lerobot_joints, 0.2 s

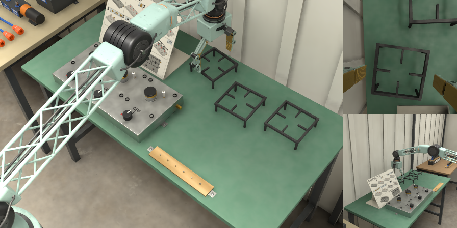R joints -3 72 35 0 72 -79, 1124 58 72, 0 0 -100, -99 13 0, 176. Torso joints 147. Camera 22 -810 1435, 43 46 -78, 67 -74 -6
{"j1.pos": -3.1, "j2.pos": 72.4, "j3.pos": 35.2, "j4.pos": -0.1, "j5.pos": 72.3, "j6.pos": -79.5, "grip.pos": 100, "t1.pos": 147.0}

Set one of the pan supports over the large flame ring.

{"j1.pos": -3.1, "j2.pos": 73.2, "j3.pos": 35.1, "j4.pos": -0.1, "j5.pos": 71.4, "j6.pos": -79.4, "grip.pos": 100, "t1.pos": 147.0}
